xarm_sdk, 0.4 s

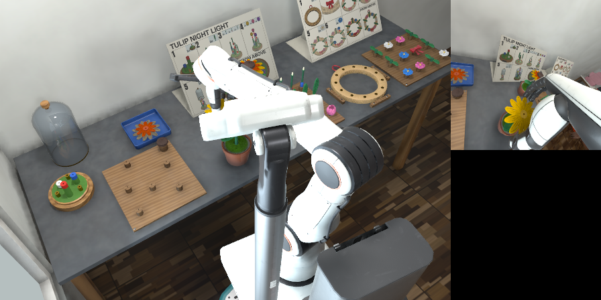R 498 22 268, -1 2 -100, 82 -57 -2, 104, tips 21 3 177, 34 127 178, 9 127 178, -14 61 80, -31 59 72. Base. Camera -375 340 1153, 61 -22 -76, -40 -92 -5
arm.set_servo_cartesian([498.3, 22.1, 267.8, -178.9, -0.4, 55.4])
arm.set_gripper_position(646)
arm.move_thumb(21.3, 2.6, 176.8)
arm.move_index(33.8, 127.4, 177.8)
arm.move_middle(8.8, 127.4, 177.9)
arm.move_ring(-14.1, 60.7, 79.6)
arm.move_little(-31.2, 59.4, 72.5)
base.move(0.0, 0.0, 0.0)

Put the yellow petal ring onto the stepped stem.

arm.set_servo_cartesian([506.1, -22.4, 250.8, -179.7, -0.1, 55.1])
arm.set_gripper_position(555)
arm.move_thumb(22.2, 15.9, 177.7)
arm.move_index(33.1, 119.2, 178.1)
arm.move_middle(8.8, 123.1, 177.4)
arm.move_ring(-14.3, 61.0, 79.1)
arm.move_little(-30.2, 58.7, 72.2)
base.move(0.0, -0.1, 0.0)
